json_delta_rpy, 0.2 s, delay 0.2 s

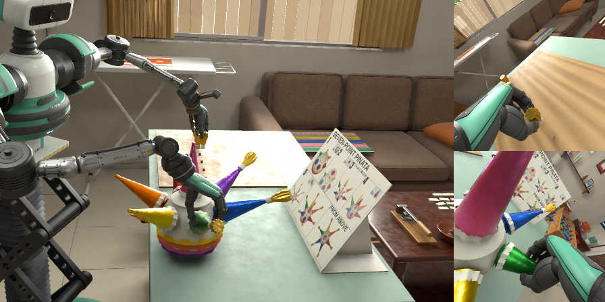R 626 -162 159, 7 -17 -98, 85 52 -3, 31, tips 15 23 124, 21 71 126, 4 68 125, -13 65 122, -28 65 109. L 389 560 112, 17 -4 -98, 9 -99 6, 23, tips 15 -25 124, 21 -64 126, 4 -62 125, -13 -57 122, -28 -58 109. Base. Camera 938 -1227 801, -23 90 -37, 96 27 7

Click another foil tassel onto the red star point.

{"right": {"position": {"x": -16.8, "y": -5.6, "z": 0.3}, "rotation": {"roll": 0.0, "pitch": 0.4, "yaw": -8.4}, "grip": 0.17}, "left": {"position": {"x": 32.0, "y": -40.0, "z": 17.8}, "rotation": {"roll": -8.3, "pitch": -1.1, "yaw": -4.7}, "grip": 0.07, "thumb": {"thumb_x": 0.6, "thumb_y": -3.5, "thumb_z": -1.1}, "index": {"index_x": 0.0, "index_y": 1.9, "index_z": -0.3}}}
